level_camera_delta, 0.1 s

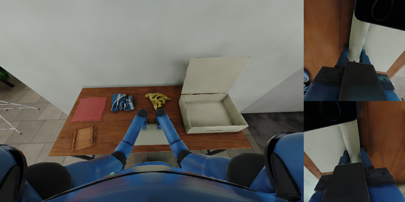R 62 857 359, 0 100 0, -4 0 100, 37. L -70 858 355, 0 100 0, 4 0 -100, 37. Base. Camera 874, 0 80 60, 100 0 0

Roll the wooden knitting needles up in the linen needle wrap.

R500500499500500500503 L500499499500500500503 B500500500
